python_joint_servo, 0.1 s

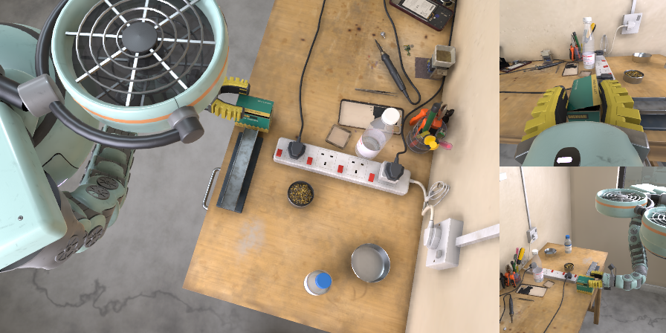R joints -118 12 -16 13 -112 -30 83, 93 436 855, 65 76 -6, 76 -64 8, 46. Torso joints 490. Camera 506 230 1747, -28 15 -95, 49 87 0
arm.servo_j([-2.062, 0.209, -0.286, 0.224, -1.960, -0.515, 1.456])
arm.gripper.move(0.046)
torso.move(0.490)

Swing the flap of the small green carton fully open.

arm.servo_j([-2.062, 0.208, -0.287, 0.226, -1.961, -0.515, 1.446])
arm.gripper.move(0.044)
